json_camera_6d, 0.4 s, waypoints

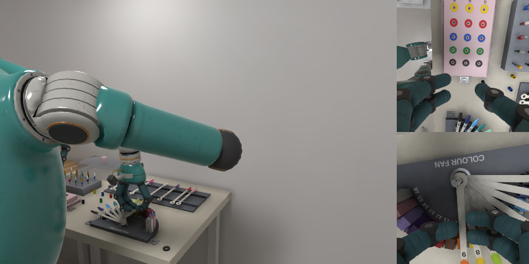R -184 229 914, 5 98 18, -87 -5 50, 7, tips 0 -13 130, 12 11 131, -12 11 131. L -443 103 966, -2 97 24, 42 -21 88, 29, tips 0 24 146, 12 -22 147, -12 -22 147. Base. Camera 474, 1 -97 -23
{"right": {"position": [-0.184, 0.229, 0.914], "rotation": [-0.496, 0.185, -0.849, -0.867, -0.049, 0.496], "gripper": 0.007, "thumb": [0.000, -0.013, 0.130], "index": [0.012, 0.011, 0.131], "middle": [-0.012, 0.011, 0.131]}, "left": {"position": [-0.443, 0.103, 0.966], "rotation": [-0.907, -0.118, 0.403, 0.420, -0.209, 0.883], "gripper": 0.029, "thumb": [0.000, 0.024, 0.146], "index": [0.012, -0.022, 0.147], "middle": [-0.012, -0.022, 0.147]}, "base": [0.000, 0.000, 0.000]}

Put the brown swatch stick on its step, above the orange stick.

{"right": {"position": [-0.184, 0.222, 0.913], "rotation": [-0.496, 0.185, -0.849, -0.867, -0.044, 0.497], "gripper": 0.011, "thumb": [0.000, -0.015, 0.130], "index": [0.012, 0.013, 0.131], "middle": [-0.012, 0.013, 0.131]}, "left": {"position": [-0.443, 0.103, 0.966], "rotation": [-0.907, -0.118, 0.403, 0.420, -0.209, 0.883], "gripper": 0.029, "thumb": [0.000, 0.024, 0.145], "index": [0.012, -0.022, 0.147], "middle": [-0.012, -0.022, 0.147]}, "base": [0.000, 0.000, 0.000]}
